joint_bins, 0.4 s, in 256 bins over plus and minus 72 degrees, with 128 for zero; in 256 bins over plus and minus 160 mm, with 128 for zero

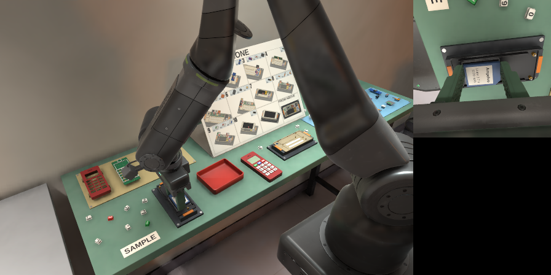R joints -48 43 104 -9 34 -35, 400 257 42, 5 -7 -100, 100 2 5, 49. Torso joints 462. Base. Camera -87 442 594, 70 -41 -58, -53 -85 -4

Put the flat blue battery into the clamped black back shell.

129 128 127 136 127 120 105 128 128 128 128
